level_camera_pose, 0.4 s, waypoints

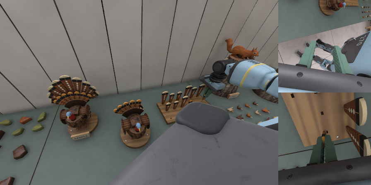R 442 479 515, -1 100 0, -26 0 97, 5. L -356 172 -60, 54 71 45, 84 -49 -24, 37. Base. Head -40 42. Camera 582, 0 66 75, 100 0 0
R611620379499600500474500597005 L411543235554571545584451476037 B500500500 E500500

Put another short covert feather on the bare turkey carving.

R582607362483598495474500597000
